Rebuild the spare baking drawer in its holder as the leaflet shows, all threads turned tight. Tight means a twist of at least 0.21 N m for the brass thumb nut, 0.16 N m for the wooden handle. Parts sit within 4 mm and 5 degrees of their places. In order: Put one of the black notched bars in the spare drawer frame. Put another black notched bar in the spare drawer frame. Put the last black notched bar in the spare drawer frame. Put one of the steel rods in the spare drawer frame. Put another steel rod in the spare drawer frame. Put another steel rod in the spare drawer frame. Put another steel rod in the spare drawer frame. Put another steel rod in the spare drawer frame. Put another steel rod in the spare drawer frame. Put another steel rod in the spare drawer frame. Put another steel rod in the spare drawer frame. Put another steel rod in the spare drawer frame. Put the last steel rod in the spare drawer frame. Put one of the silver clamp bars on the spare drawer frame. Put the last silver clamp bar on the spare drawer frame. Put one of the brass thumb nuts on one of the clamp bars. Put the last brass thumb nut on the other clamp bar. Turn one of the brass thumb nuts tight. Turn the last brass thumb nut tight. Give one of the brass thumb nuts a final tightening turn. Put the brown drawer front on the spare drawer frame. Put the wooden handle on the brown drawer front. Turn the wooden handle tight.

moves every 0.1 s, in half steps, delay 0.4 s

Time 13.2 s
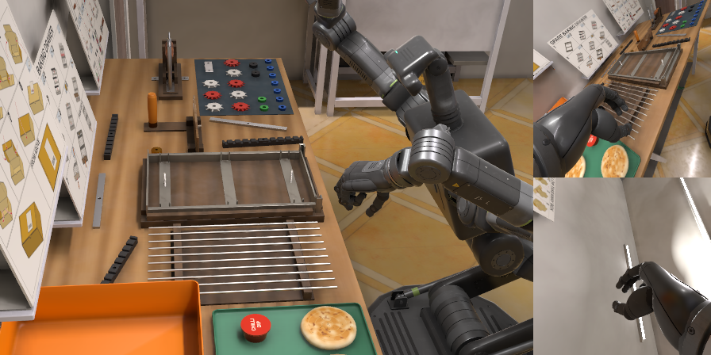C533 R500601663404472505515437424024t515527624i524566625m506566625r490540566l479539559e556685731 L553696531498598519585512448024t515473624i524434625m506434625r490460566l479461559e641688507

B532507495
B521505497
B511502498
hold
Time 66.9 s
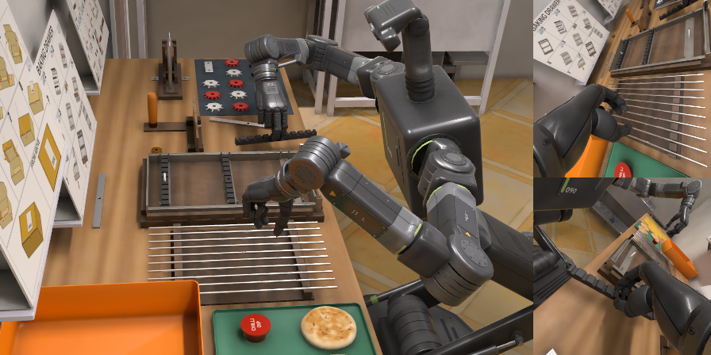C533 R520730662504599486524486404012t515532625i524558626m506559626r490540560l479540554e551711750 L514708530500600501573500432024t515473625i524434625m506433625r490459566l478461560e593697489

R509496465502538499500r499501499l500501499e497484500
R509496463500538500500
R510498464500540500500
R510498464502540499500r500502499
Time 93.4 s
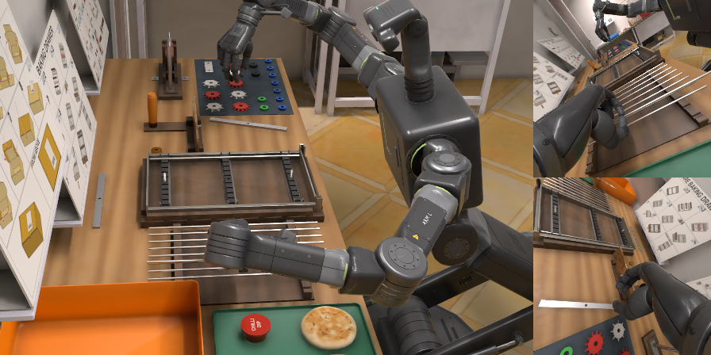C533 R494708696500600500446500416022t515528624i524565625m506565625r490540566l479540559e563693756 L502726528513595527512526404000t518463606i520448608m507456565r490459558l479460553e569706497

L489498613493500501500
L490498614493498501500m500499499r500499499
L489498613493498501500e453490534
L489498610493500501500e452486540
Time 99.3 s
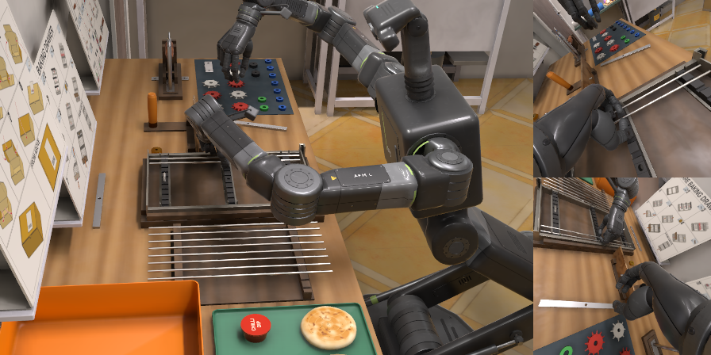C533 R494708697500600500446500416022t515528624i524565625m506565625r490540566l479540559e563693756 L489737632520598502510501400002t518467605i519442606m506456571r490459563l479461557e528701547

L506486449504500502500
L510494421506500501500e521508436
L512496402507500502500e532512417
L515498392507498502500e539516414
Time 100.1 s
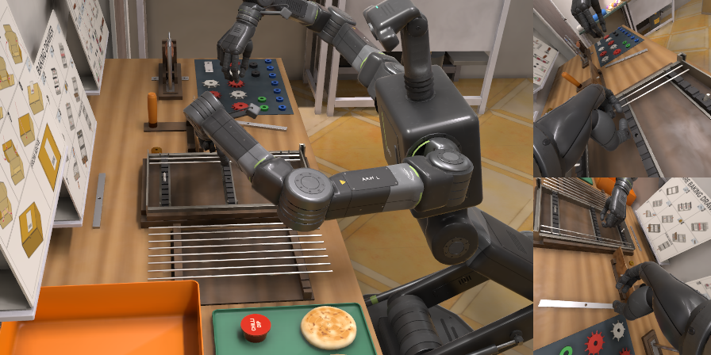C533 R494708696500600500446500416022t515528624i524565625m506565625r490540566l479540559e563693756 L490727617518598506510504401005t517467606i518439607m506456574r490460566l478461560e533698535

L515498389507500502500e551514442
L515500389508500501500e552514447
L514498391508498501500e550510454
L514498388506498501500e549508459
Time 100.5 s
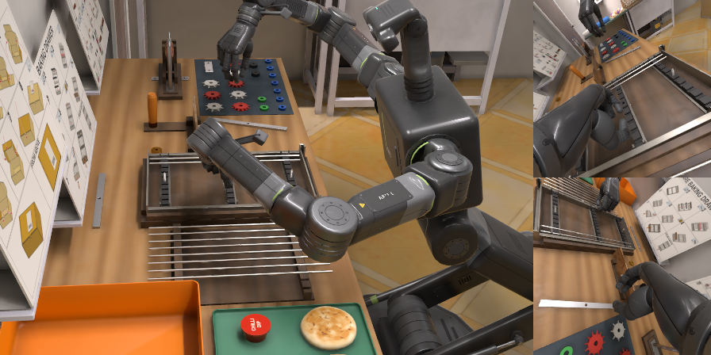C533 R494708697500600500446500416022t515528624i524565625m506565625r490540566l479540559e563693756 L493727594517598512511510401005t517467606i518439607m506456574r490460566l478461560e543702518

L514500388506500501500e546506464
L514500391508500501500e541504471
L514498391508500501500
L515496392507500502500
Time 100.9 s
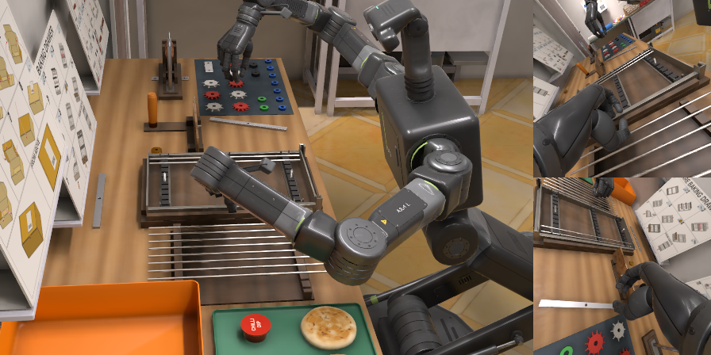C533 R494708697500600500446500416022t515528624i524565625m506565625r490540566l479540559e563693756 L496727572515597518511516402005t517467606i518439607m506456574r490460566l478461560e555705507

L515500399506500501500
L511502420506500501500
L509508440
L504522466
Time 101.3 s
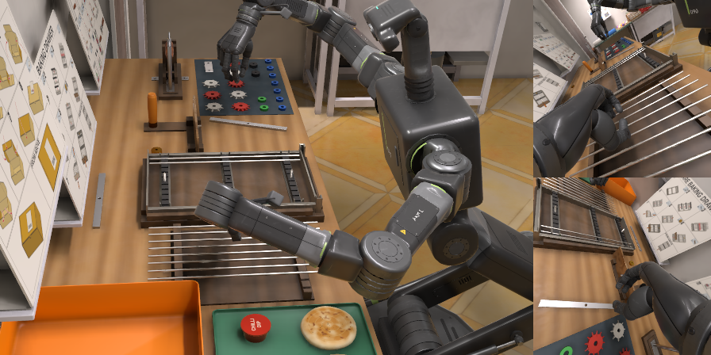C533 R494708696500600500446500416022t515528624i524565625m506565625r490540566l479540559e563693756 L499727549514596523512522403005t517467606i518439607m506456574r490460566l478461560e564706500

L502532486
L502538499e504508499
L501536502e506506498
L503520500
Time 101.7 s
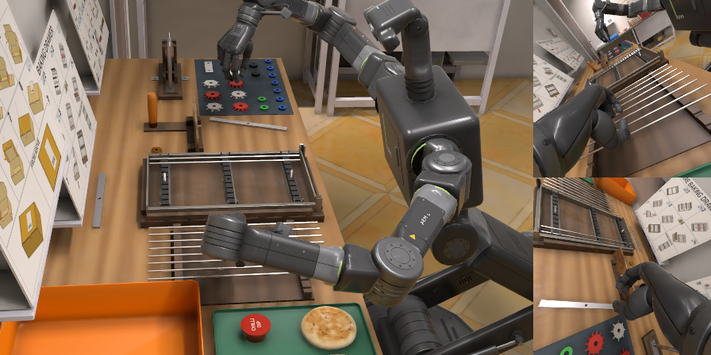C533 R494708696500600500446500416022t515528624i524565625m506565625r490540566l479540559e563693756 L501728531513595528512526404005t517467606i518439607m506456574r490460566l478461560e568707498

hold
L501498502
L501498502
hold
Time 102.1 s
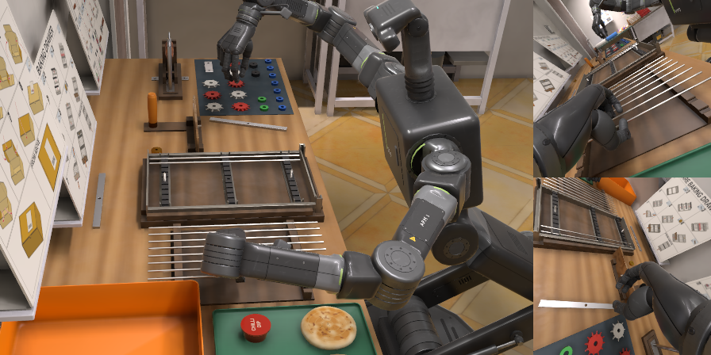C533 R494708696500600500446500416022t515528624i524565625m506565625r490540566l479540559e563693756 L501736530513595527511526404005t517467606i518439607m506456574r490460566l478461560e569708497

hold
hold
hold
L501498502
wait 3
L505506504500498500500
L508516507
L508522507
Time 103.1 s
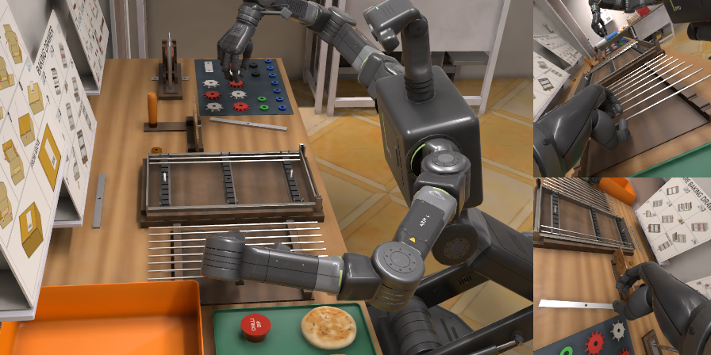C533 R494708696500600500446500416022t515528624i524565625m506565625r490540566l479540559e563693756 L501737530513595527511526404005t517467606i518439607m506456574r490460566l478461560e569709497

L505520506
hold
hold
L503498500
Lt500495500i500504500
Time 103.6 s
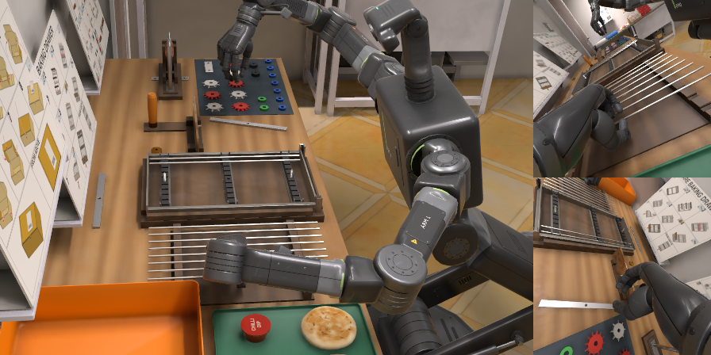C533 R494708696500600500446500416022t515528624i524565625m506565625r490540566l479540559e563693756 L502740531513595527512526404005t517467606i518439607m506456574r490460566l478461560e571710497

hold
Li500504500
Li500505500
Lt500503500
Li500505500
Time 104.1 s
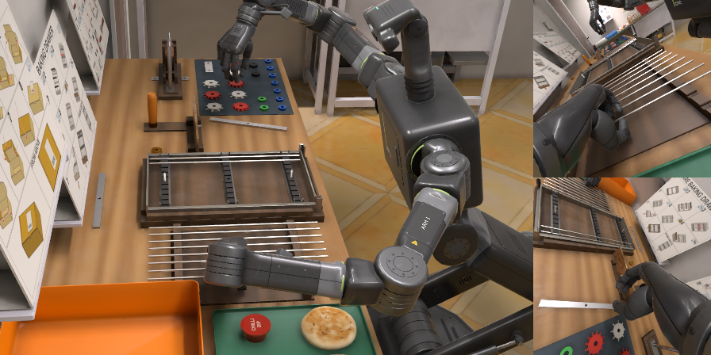C533 R494708696500600500446500416022t515528624i524565625m506565625r490540566l479540559e563693756 L502742531513595527512526404004t517467606i518440607m506456574r490460566l478461560e571711496

Lt500501499i500501499
Lt501496498i501503498m500500498r500500498l501500498
Lt501494498i501503498m500500497r500500497l501500497
Lm500500497r500500497
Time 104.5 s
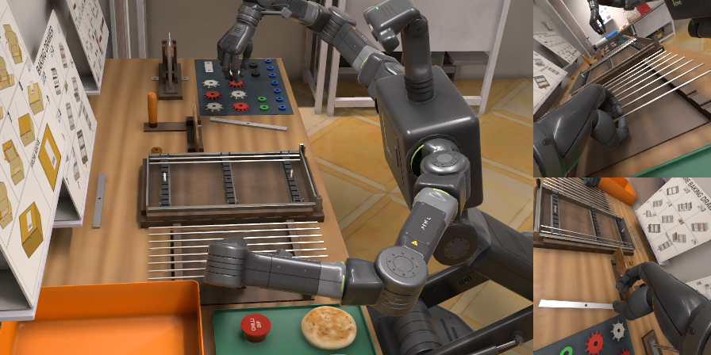C533 R494708696500600500446500416022t515528624i524565625m506565625r490540566l479540559e563693756 L502742531513595527512526404000t517463607i519445608m506456574r490460566l478461560e571711496

L502488499i500503499m500500497r500500497l501500497
L502470499i500504498m500500497r500500497
L501452502t500496499m500500497l500500498
L501444502t500496498m500500497r500500497l500500498
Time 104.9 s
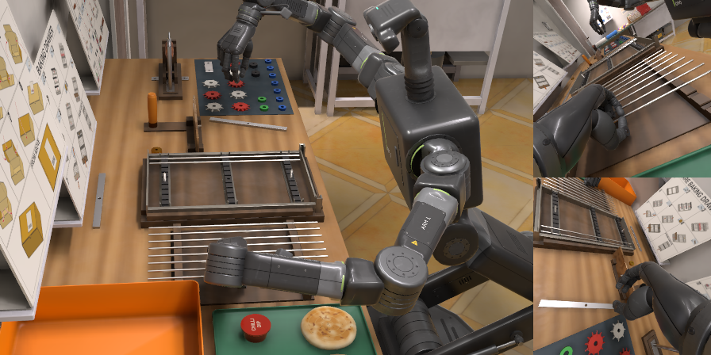C533 R494708696500600500446500416022t515528624i524565625m506565625r490540566l479540559e563693756 L502742531513595527512526404000t518463605i519448607m506456572r490460564l479461558e571711496

L502440509m500500497l500500498
L500438520
L497452545497500500500m500500497r500499498l500499498e483480508
L492472572494500499500e483488511
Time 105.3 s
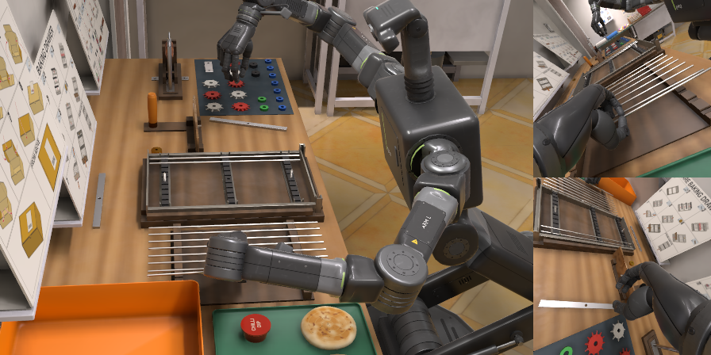C533 R494708696500600500446500416022t515528624i524565625m506565625r490540566l479540559e563693756 L502737531513595527512526404000t518463606i519448607m506456569r490460561l479461555e570709496

L491490593492500499500e475492514
L488498605492500499500i501505497m500499498r499499499l500499499e469496519
L488498611493500501500
L490496614493500501500
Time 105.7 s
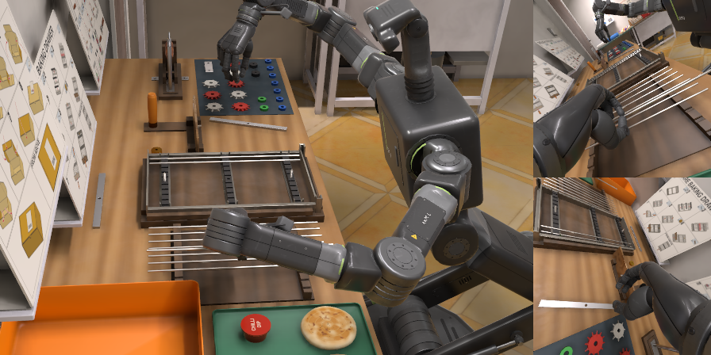C533 R494708696500600500446500416022t515528624i524565625m506565625r490540566l479540559e563693756 L501725536513596527512525404000t518462606i519448608m506456565r490460559l479461553e568706497

L490496614493498501500r500499499l500499499
L490498611491498502500e451488541
L490498611491500502500e446484547
L489496610492500499500e445482556
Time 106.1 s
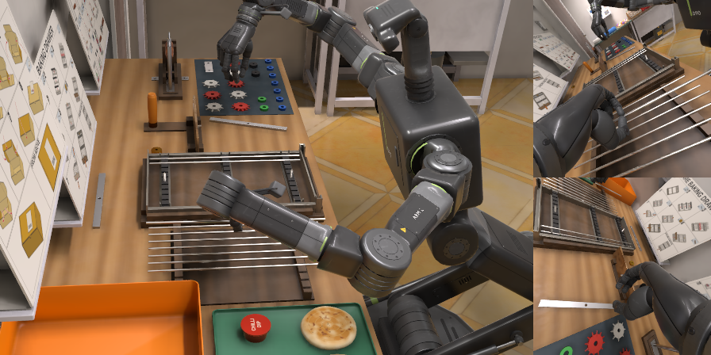C533 R494708696500600500446500416022t515528624i524565625m506565625r490540566l479540559e563693756 L498725556514597521512519403000t518462606i519448608m506455563r490459557l478459551e562704501

L488500611492500499500e442486563
L489496613493500501500e444482569
L489500610493500501500e448484573
L489496613491500502500e450478582
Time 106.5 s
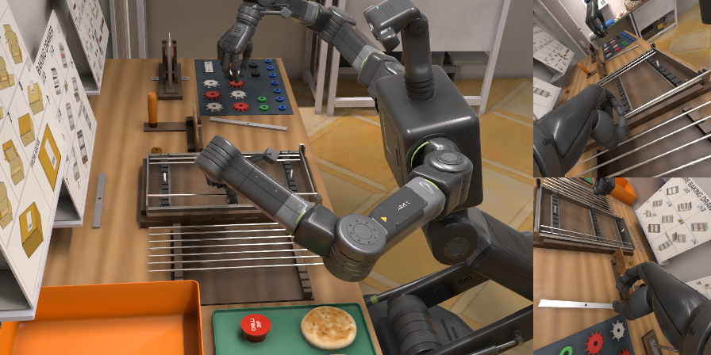C533 R494708696500600500446500416022t515528624i524565625m506565625r490540566l479540559e563693756 L496724580514598514513512402000t518463606i519448608m506455562r490458556l478458551e551702510

L491498603491498502500e456480580
L492500587494498502500e464486574
L494508563496500501500e476494557
L498522540
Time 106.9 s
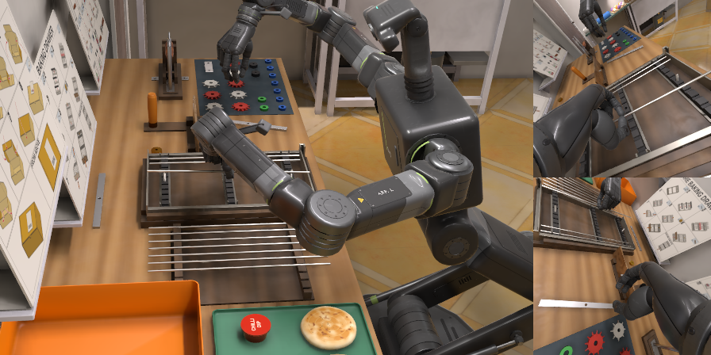C533 R493708697500600500446500416022t515528624i524565625m506565625r490540566l479540559e563693756 L492725604515599508513506401000t518463606i519448608m506455562r490458556l478458551e539698524

L501526517
L501514504
hold
hold
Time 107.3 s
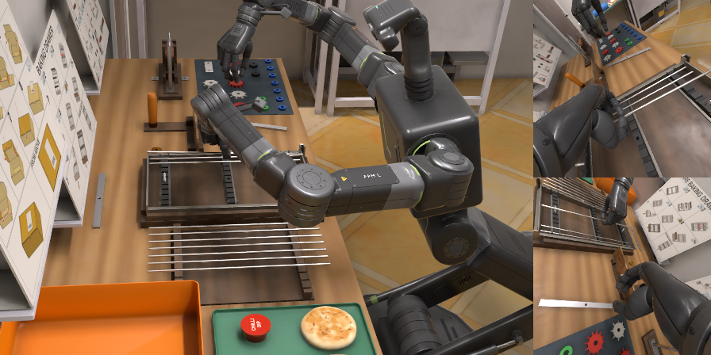C533 R493708697500600500446500416022t515528624i524565625m506565625r490540566l479540559e563693756 L490725622515599502513500401000t518463606i519448608m506455562r490458556l478458551e531695539

hold
hold
hold
hold
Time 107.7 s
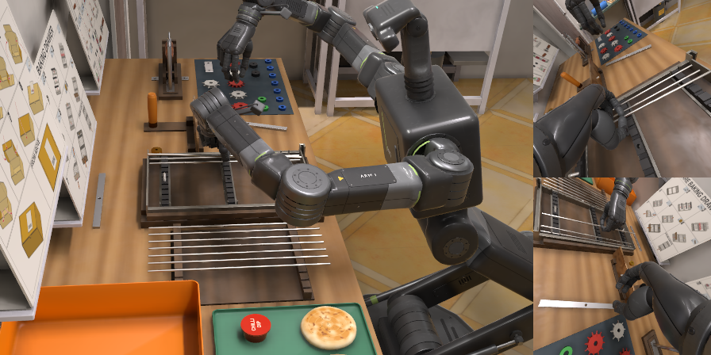C533 R494708696500600500446500416022t515528624i524565625m506565625r490540566l479540559e563693756 L489729625515599502513500401000t518463606i519448608m506455562r490458556l478458551e531697540

L502498496
hold
hold
L503496498
hold
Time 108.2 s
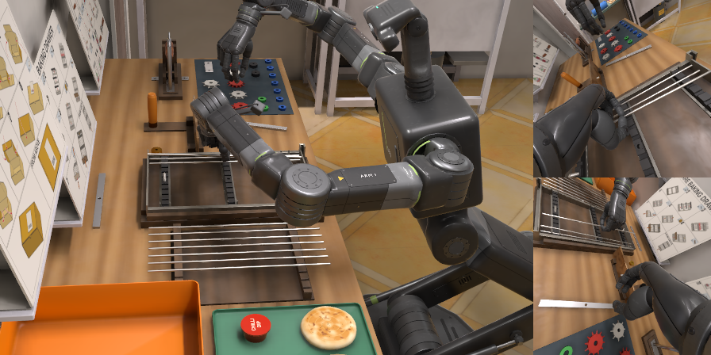C533 R494708697500600500446500416022t515528624i524565625m506565625r490540566l479540559e563693756 L489729625515599502513500401000t518463606i519448608m506455562r490458556l478458551e531697540

hold
L505508506500502497500
L505518514499504496500
L504524512499504496500
L502522503
L503522498
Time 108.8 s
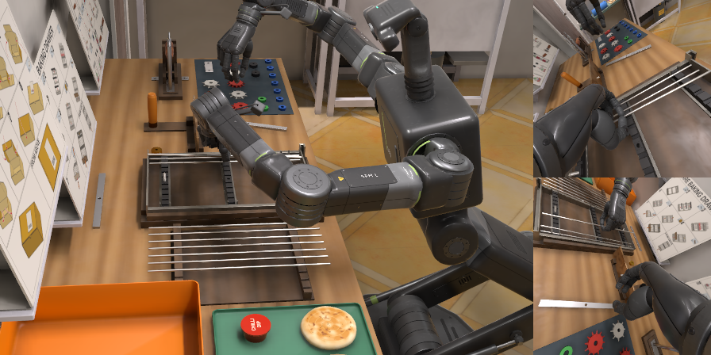C533 R494708697500600500446500416022t515528624i524565625m506565625r490540566l479540559e563693756 L489729625515599502513500401000t518463606i519448608m506455562r490458556l478458551e531697540

L503518498
hold
L502502499t500497499i501504498r500499500
L502498499t500499499i500501499
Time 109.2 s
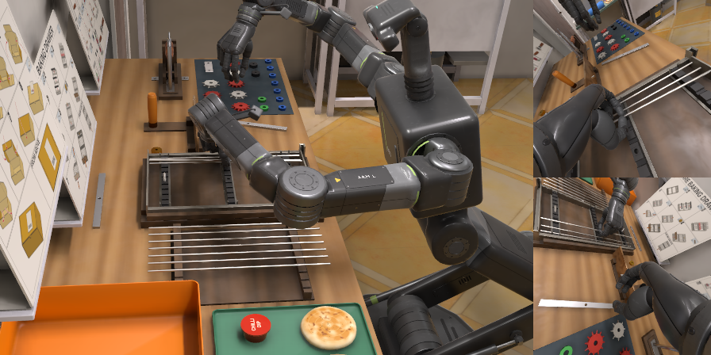C533 R493708697500600500446500416022t515528624i524565625m506565625r490540566l479540559e563693756 L490734627517598502511500401000t518463606i519448608m506455562r490458556l478458551e530700542

Lt500501500i500499500r500501500
Lt500502500i500498500r500501500
Lt500502500i500498500
Lt500504500i499494500m500501502r500500502l500501501
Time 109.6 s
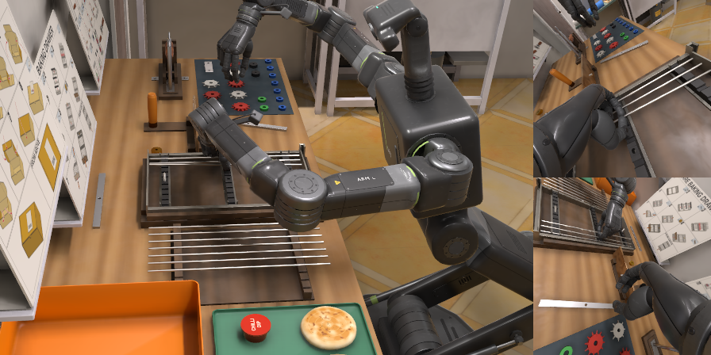C533 R494708697500600500446500416022t515528624i524565625m506565625r490540566l479540559e563693756 L490737627517598502511500401000t518463606i519448608m506455562r490457556l478458551e530701542

Lt500504500i499493500m500501506r500500504l500501503
Lt500502500m500500507r500501503l501502506
Lm500500506r500501506l500501504
Lm500500506r500500504
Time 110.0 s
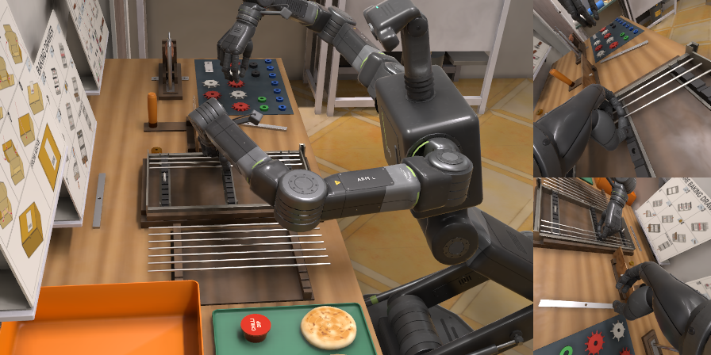C533 R494708697500600500446500416022t515528624i524565625m506565625r490540566l479540559e563693756 L490737627517598502511500401000t517464606i519446608m506455562r490458556l478458551e530701542

Lm500500502r500500504l500500502
Lm500500502
Lm500500502r500500502
Lr500500502l501500502
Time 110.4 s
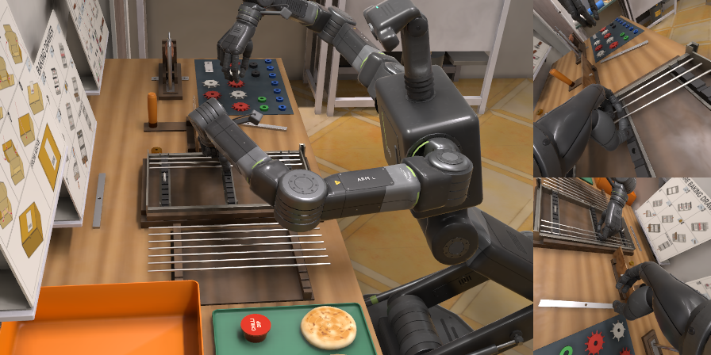C533 R494708697500600500446500416022t515528624i524565625m506565625r490540566l479540559e563693756 L490737627517598502511500401004t517467606i518439608m506456570r490459562l478460556e530701542

hold
Lr500501501
Ll500501501
L500494497
L500478490
L500464477503500500500
L502470450506500501500e513490465
L507484424506500501500e525502440
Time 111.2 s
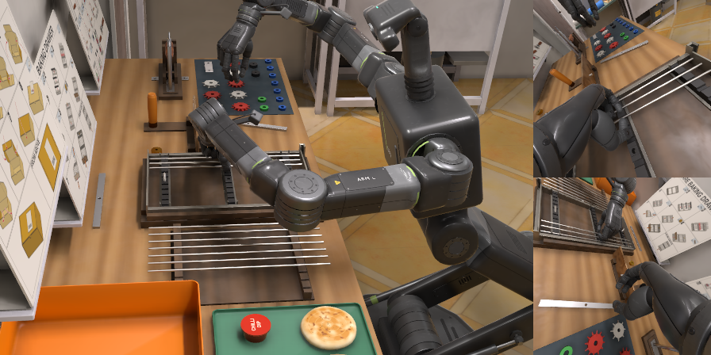C533 R494708697500600500446500416022t515528624i524565625m506565625r490540566l479540559e563693756 L490737627517598502511500401004t517467606i518439608m507456574r490460566l479460559e530701542

L511494403508500501500e535514425
L514498391510500500500e545520417
L514500385508500501500e550520421
L516502387508500501500e552520427
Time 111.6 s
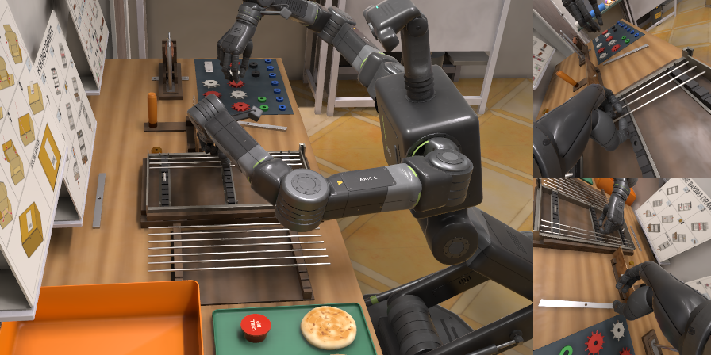C533 R494708697500600500446500416022t515528624i524565625m506565625r490540566l479540559e563693756 L490732622517598503511502401004t517467606i518439608m507456574r490460566l478461560e531700538

L516500387508500501500e555516434
L516502387510500500500e555516440
L513498386510500500500e555512447
L513502386507500499500e551512455
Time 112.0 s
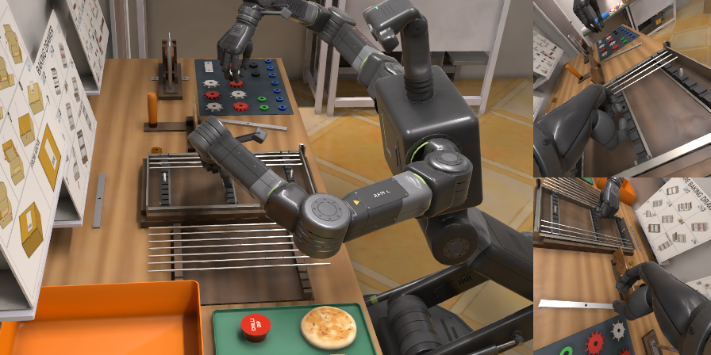C533 R494708696500600500446500416022t515528624i524565625m506565625r490540566l479540559e563693756 L492731600516598510511508401004t517467606i518439608m507456574r490460566l478461560e541703521

L513498386508500501500e551510461
L514500385508500501500e549510465
L514500388508500501500e541504471
L512500389507500499500e536502477
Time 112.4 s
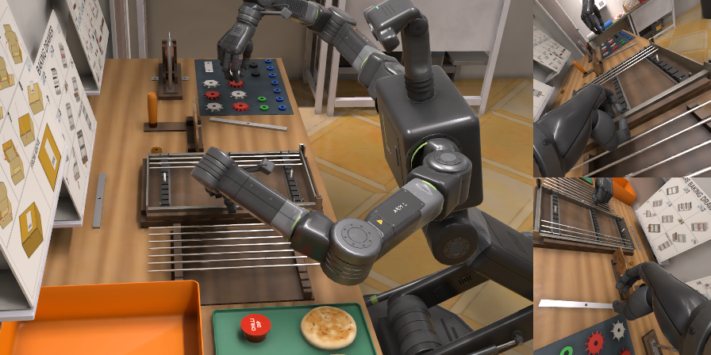C533 R494708697500600500446500416022t515528624i524565625m506565625r490540566l479540559e563693756 L495732577515597517511515402004t517467606i518439608m507456574r490460566l478461560e553706508

L512502402507500499500e526502485
L511506420507500499500
L508522448
L505532474500500500500
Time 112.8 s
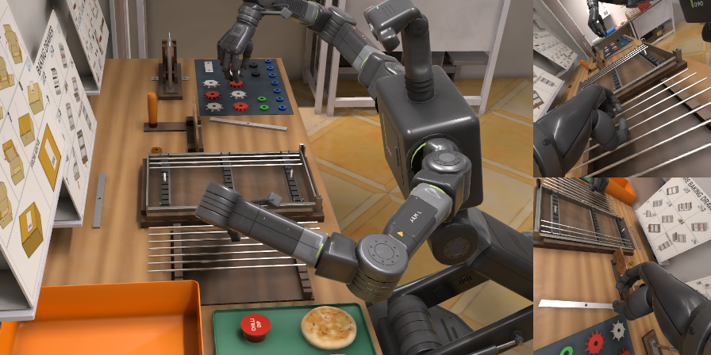C533 R494708696500600500446500416022t515528624i524565625m506565625r490540566l479540559e563693756 L498732553514596523511522403004t517467606i518439608m507456574r490460566l478461560e563708500

L503522490
hold
L501498502
hold
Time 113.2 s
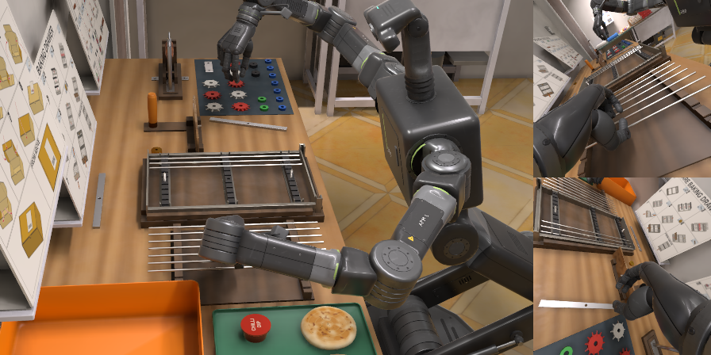C533 R494708696500600500446500416022t515528624i524565625m506565625r490540566l479540559e563693756 L500734537513595528512527404004t517467606i518439608m507456574r490460566l478461560e568709498

hold
hold
hold
L501498502
hold
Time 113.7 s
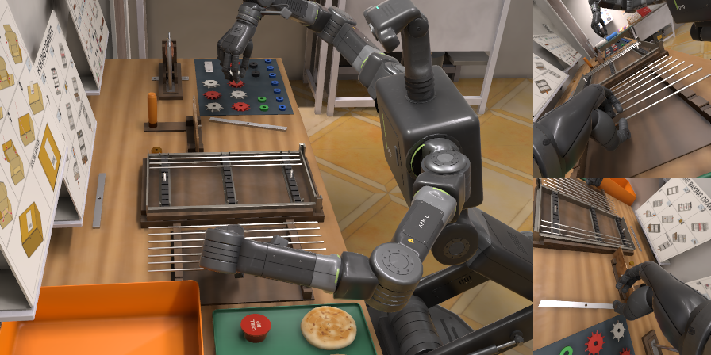C533 R494708696500600500446500416022t515528624i524565625m506565625r490540566l479540559e563693756 L500738536513595527512526404004t517467606i518439608m507456574r490460566l478461560e569710498

L501498502
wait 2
L505506504
L508514507
L508518507
L506516505
L504510502
hold
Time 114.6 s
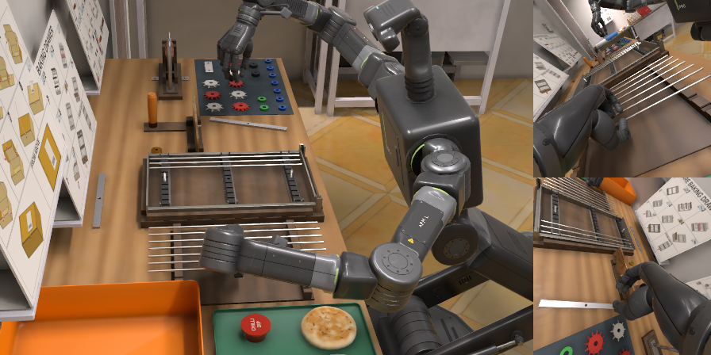C533 R494708696500600500446500416022t515528624i524565625m506565625r490540566l479540559e563693756 L500738536513595527512526404004t517467606i518439608m507456574r490460566l478461560e569710498

hold
Lt500498500i500503500
Lt500496500i500505500
hold
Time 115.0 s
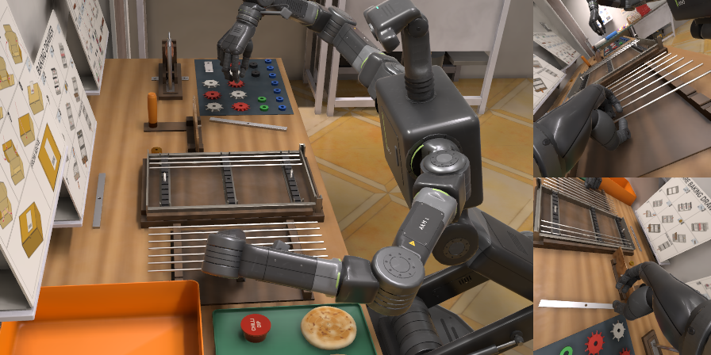C533 R494708696500600500446500416022t515528624i524565625m506565625r490540566l479540559e563693756 L501742537513595527512526404004t517467606i518439608m507456574r490460566l478461560e570712497

Li501505500
Lt500498501i501505500
Li501505500
Lt500502500i500501499
Lt500500498i500502498m500500499r500500498l501499499
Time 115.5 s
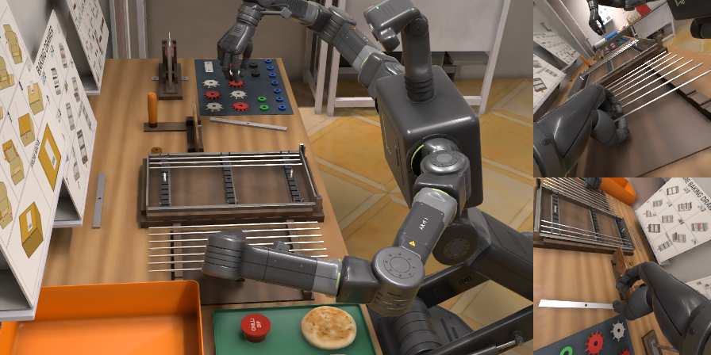C533 R494708696500600500446500416022t515528624i524565625m506565625r490540566l479540559e563693756 L501742537513595527512526404000t517464606i518443608m507456574r490460566l478461560e570712497

Lt500499498m500500497r500500497l501500497
Lt501496498i501504498
L501494502m500500497r500500497l500500497
L501478502m500500497r500500497
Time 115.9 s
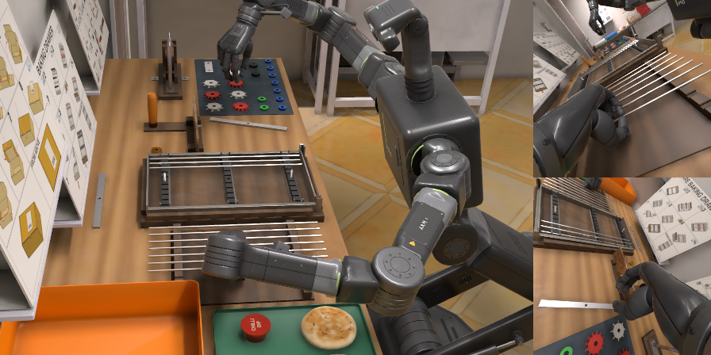C533 R494708696500600500446500416022t515528624i524565625m506565625r490540566l479540559e563693756 L501742537513595527512526404000t517463607i519447608m507456574r490460566l478461560e570712497

L502460499t500496499i500504498m500500497l501499498
L502446499m500500497r500500497l501499498
L501440502m500500497l500499498e494476502
L501440514m500500497r500500497l500500498e488474504
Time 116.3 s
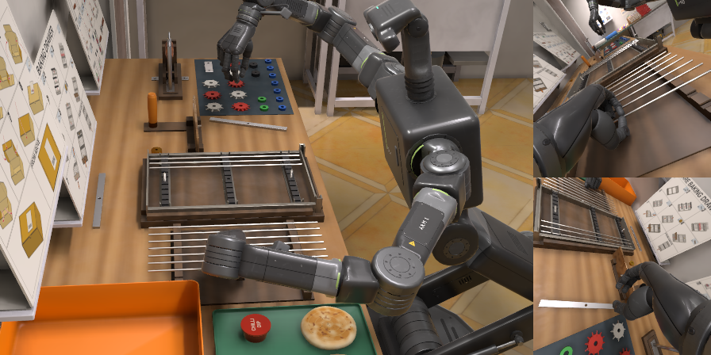C533 R494708696500600500446500416022t515528624i524565625m506565625r490540566l479540559e563693756 L501742537513595527512526404000t518463605i520448607m507456571r490460563l479461557e570712497

L499444531497498500500
L495462559494500499500m500500497r500499498l500499498
L492482585493500501500
L490494601492500499500
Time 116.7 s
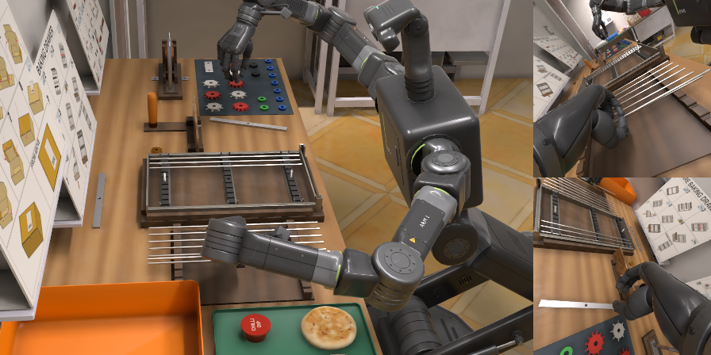C533 R494708696500600500446500416022t515528624i524565625m506565625r490540566l479540559e563693756 L501732537513595527512526404000t518463606i519448608m507456567r490460560l479460554e569708497

L489496613490500500500i501505497m500499499r499499499l500499499e460490526
L490496614490500500500e455486533
L490498611490500500500e451488538
L489498613491498502500r500498499e447488546
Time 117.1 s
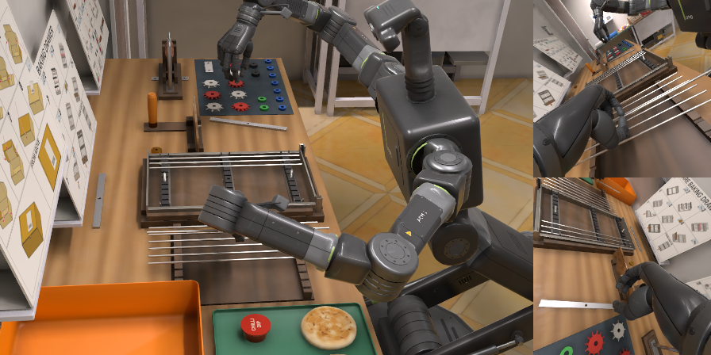C533 R494708696500600500446500416022t515528624i524565625m506565625r490540566l479540559e563693756 L500724548514596524512523403000t518463606i519448608m507456564r491460557l479459552e565705499

L489498613491498502500e445488553
L490496611491500502500e443484560
L490498611492500499500e442482565
L489496613492500499500e444480574
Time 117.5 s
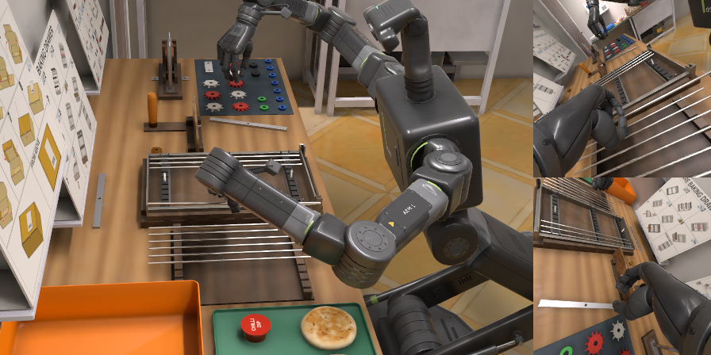C533 R494708696500600500446500416022t515528624i524565625m506565625r490540566l479540559e563693756 L497724572514598517512515402000t518463606i519448608m507455563r490459556l478458551e555703506

L490496611490500500500e447480579
L492498600491500502500e456482577
L494504581493500501500e466488567
L496514551e481498540
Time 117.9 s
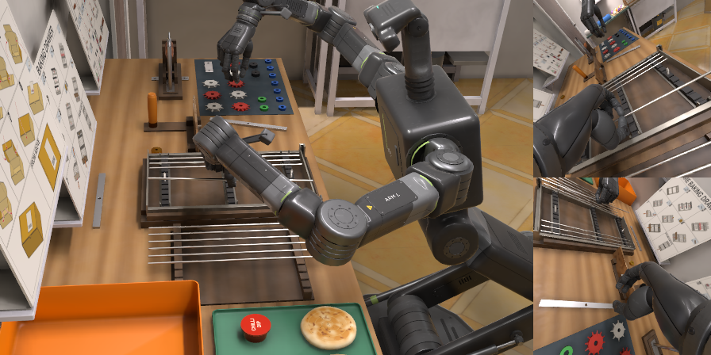C533 R494708697500600500446500416022t515528624i524565625m506565625r490540566l479540559e563693756 L494724595515598510512508401000t518463606i519448608m507455563r490457556l478458551e543700518

L500528526498498501500
L501522507
L501506502
hold
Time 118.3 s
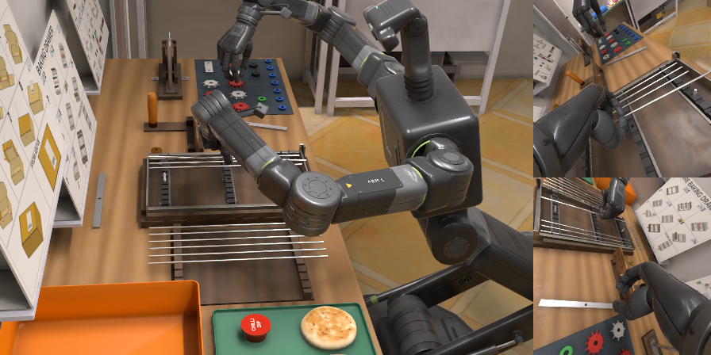C533 R494708697500600500446500416022t515528624i524565625m506565625r490540566l479540559e563693756 L491725616515599503512501401000t518463606i519448608m507455563r490457556l478458551e534696534

hold
hold
hold
hold
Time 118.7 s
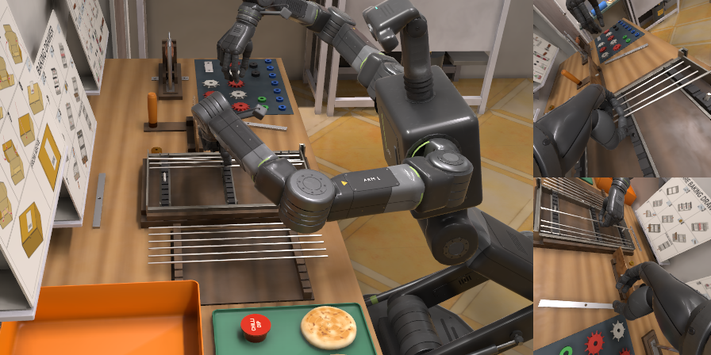C533 R493708696500600500446500416022t515528624i524565625m506565625r490540566l479540559e563693756 L491729619515599502513500401000t518463606i519448608m507455563r490457556l478458551e532697536

hold
L502496496
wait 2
L503498498
hold
L502504503500502500500
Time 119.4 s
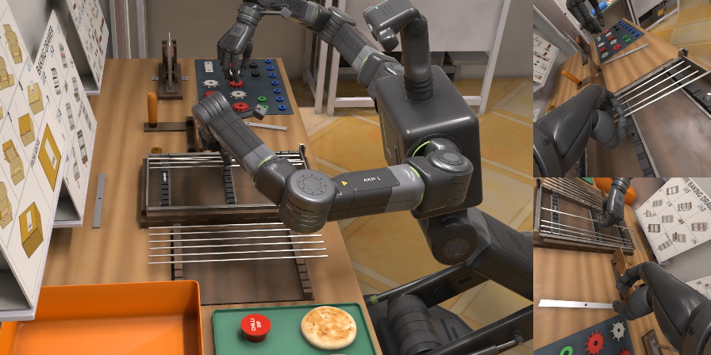C533 R494708697500600500446500416022t515528624i524565625m506565625r490540566l479540559e563693756 L491729619515599502513500401000t518463606i519448608m507455563r490457556l478458551e532697536

L501514512500504497500
L501522514501504494500
L502524509
L501524502
L503520498500502500500
